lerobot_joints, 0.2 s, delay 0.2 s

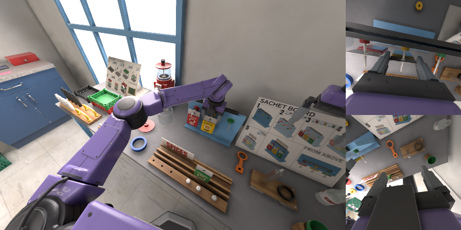R joints 156 52 48 97 82 126 -164, 451 -300 345, 0 0 -100, -46 -89 0, 94. L joints 99 5 91 63 56 105 11, 600 -35 178, 20 -5 -98, -24 -97 0, 69. Torso joints 691. Base. Camera 129 24 607, 69 22 -69, 30 -95 0
{"right_j1.pos": 155.7, "right_j2.pos": 51.9, "right_j3.pos": 48.0, "right_j4.pos": 96.7, "right_j5.pos": 82.1, "right_j6.pos": 126.5, "right_j7.pos": -163.7, "right_grip.pos": 100, "left_j1.pos": 98.7, "left_j2.pos": 5.1, "left_j3.pos": 90.9, "left_j4.pos": 62.9, "left_j5.pos": 55.6, "left_j6.pos": 105.1, "left_j7.pos": 10.9, "left_grip.pos": 74, "t1.pos": 690.6, "forward.pos": 0.0, "left.pos": 0.0, "turn_left.pos": 0.0}

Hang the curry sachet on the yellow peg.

{"right_j1.pos": 155.7, "right_j2.pos": 51.9, "right_j3.pos": 48.0, "right_j4.pos": 96.7, "right_j5.pos": 82.1, "right_j6.pos": 126.5, "right_j7.pos": -163.8, "right_grip.pos": 100, "left_j1.pos": 98.7, "left_j2.pos": 4.9, "left_j3.pos": 90.9, "left_j4.pos": 62.4, "left_j5.pos": 55.5, "left_j6.pos": 104.8, "left_j7.pos": 10.8, "left_grip.pos": 71, "t1.pos": 690.6, "forward.pos": 0.2, "left.pos": 0.0, "turn_left.pos": 0.0}
